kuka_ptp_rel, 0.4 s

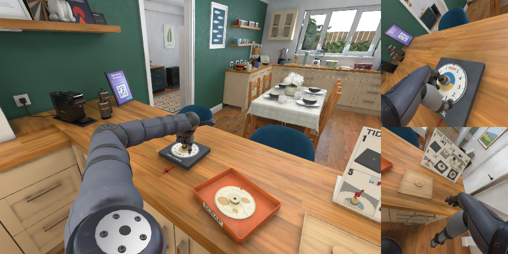R joints 116 29 -82 135 85 -98 105, 369 -51 243, 0 0 -100, 100 0 0, 96, tips 15 -12 123, 21 106 124, 4 106 125, -13 107 122, -28 104 102. L joints 67 88 -74 78 55 -70 75, 442 723 68, 0 0 -100, -24 -97 0, 27, tips 15 -16 124, 17 -72 125, 7 -44 74, -10 -40 66, -21 -39 59. Torso joints 742. Camera 95 79 549, 44 78 -45, 87 -49 0

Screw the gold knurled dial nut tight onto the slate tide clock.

R: PTP_REL {A1 -0.14, A2 0.51, A3 -0.01, A4 0.14, A5 -0.13, A6 0.14, A7 -0.32}
L: PTP_REL {A1 -0.38, A2 0.42, A3 0.44, A4 -3.05, A5 1.02, A6 0.91, A7 -1.76}
L: GRIP(30.3)
L: SET_index({index_x -1.2, index_y -3.5, index_z 0.4})
